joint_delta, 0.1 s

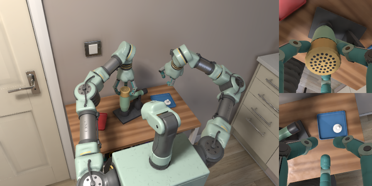R joints 105 52 -69 113 -145 134 -39, 509 -286 1067, 47 -6 -88, -61 -74 -27, 30, tips 0 -23 146, 20 11 147, -20 11 147. L joints 103 -5 -78 54 -136 135 -12, 551 -67 1002, -1 0 -100, 92 -39 0, 47, tips 0 28 146, 30 -17 146, -29 -15 146. Torso joints 249. Base. Camera -346 254 1821, 69 -31 -66, -36 -93 6

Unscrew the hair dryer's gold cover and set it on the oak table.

R501500500500500500500501t500500500i501501499m499501499 L494504516507476516846485t500480492i474515488m526514488
